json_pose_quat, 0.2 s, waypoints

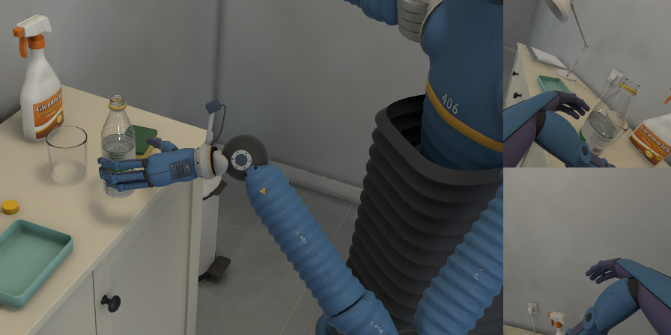R 592 -376 494, 79 36 -49, 57 -73 38, 116, tips 15 -27 139, 23 111 142, 6 111 142, -11 111 137. L 774 -93 97, 43 -85 -31, -89 -45 0, 103, tips 15 16 142, 23 -101 142, 6 -102 142, -10 -102 137. Camera 1052 1089 953, -34 -74 -59, -93 36 8
{"right": {"position": [0.592, -0.376, 0.494], "rotation": [0.006, 0.781, 0.366, 0.506], "gripper": 0.116, "thumb": [0.015, -0.027, 0.139], "index": [0.023, 0.111, 0.142], "middle": [0.006, 0.111, 0.142], "ring": [-0.011, 0.111, 0.137]}, "left": {"position": [0.774, -0.093, 0.097], "rotation": [0.310, 0.690, -0.422, 0.500], "gripper": 0.103, "thumb": [0.015, 0.016, 0.142], "index": [0.023, -0.101, 0.142], "middle": [0.006, -0.102, 0.142], "ring": [-0.010, -0.102, 0.137]}}

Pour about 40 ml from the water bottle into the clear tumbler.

{"right": {"position": [0.592, -0.376, 0.495], "rotation": [0.007, 0.780, 0.367, 0.506]}, "left": {"position": [0.786, -0.115, 0.080], "rotation": [0.309, 0.690, -0.421, 0.501], "gripper": 0.102, "thumb": [0.015, 0.017, 0.141], "middle": [0.006, -0.101, 0.142], "ring": [-0.010, -0.101, 0.137]}}
